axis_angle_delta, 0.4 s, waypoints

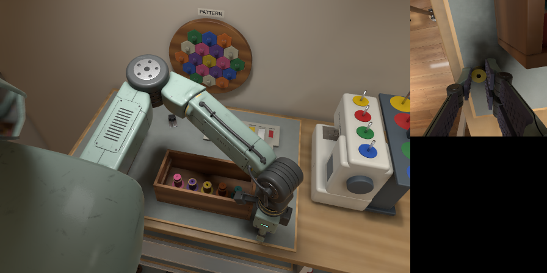R 424 -344 31, 0 0 -100, 99 -17 0, 18. Base. Camera 70 -277 788, 64 15 -76, 23 -97 0

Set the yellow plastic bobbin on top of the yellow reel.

position: 0.5 0.9 8.7; gripper: 1.1
base: 0.0 0.0 0.0
